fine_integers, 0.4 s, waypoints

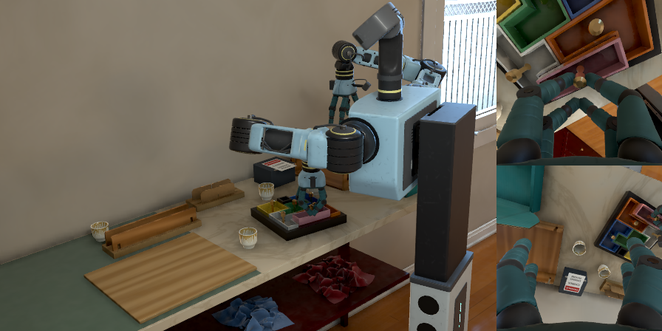R 337 -320 300, 0 0 -100, 0 100 0, 112, tips 19 -66 131, 19 66 131, -19 66 131, -19 -66 131. L 322 -51 73, 2 1 -100, -83 -56 -2, 8, tips 19 13 130, 19 -12 131, -19 -5 130, -19 5 130. Base. Camera -546 1488 872, 55 -76 -34, -82 -56 -6
33730,-31957,29951,-5,-31390,-11,11170,1858,-6586,13115,1857,6571,13121,-1857,6571,13121,-1857,-6571,13121,32220,-5104,7285,-27562,14619,-171,833,1853,1294,13029,1857,-1159,13078,-1857,-456,13012,-1857,531,13011,0,0,0

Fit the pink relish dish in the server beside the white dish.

33718,-31977,29948,-5,-31394,3,11170,1858,-6583,13116,1857,6567,13123,-1857,6567,13123,-1857,-6567,13123,32193,-5138,6147,-27567,14619,-184,0,1853,-693,12091,1857,1934,11180,-1857,2248,11180,-1857,-2128,11238,-1,5,5
